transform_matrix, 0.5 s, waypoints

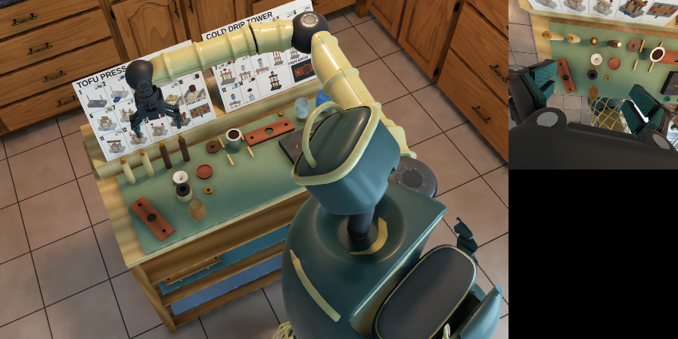R 799 -8 314, -1 0 -100, -52 -85 0, 112. Base. Camera -193 465 1627, 42 -36 -83, -71 -70 -6
matrix: 0.855 -0.519 -0.010 0.799 -0.519 -0.855 0.002 -0.008 -0.009 0.004 -1.000 0.314; gripper: 0.112
base: 0.000 0.000 0.000

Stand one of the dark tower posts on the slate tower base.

matrix: 0.859 -0.511 -0.011 0.855 -0.511 -0.859 0.002 -0.026 -0.010 0.004 -1.000 0.205; gripper: 0.042
